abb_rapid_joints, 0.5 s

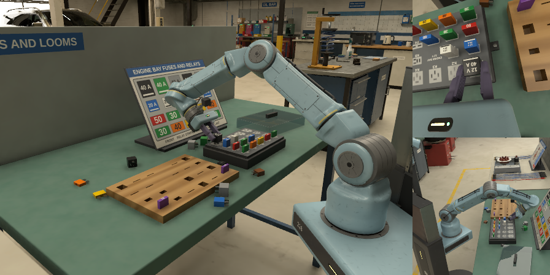R joints 64 54 30 75 -66 140 -37, 374 -352 71, -52 59 -62, 75 66 0, 27. Torso joints 482. Base. Camera 576 676 429, -16 -93 -33, -99 17 0
MoveAbsJ [64.4,53.6,30.3,74.8,-66.2,139.6,-36.6], vmax, fine, tool0;
g_MoveTo 26.9;
Set_torso [482.0];
Set_base [0.0,0.0,0.0];

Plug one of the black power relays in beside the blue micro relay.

MoveAbsJ [64.5,54.7,30.1,75.2,-64.4,136.4,-34.6], vmax, fine, tool0;
g_MoveTo 18.0;
Set_base [-0.1,-0.2,0.0];
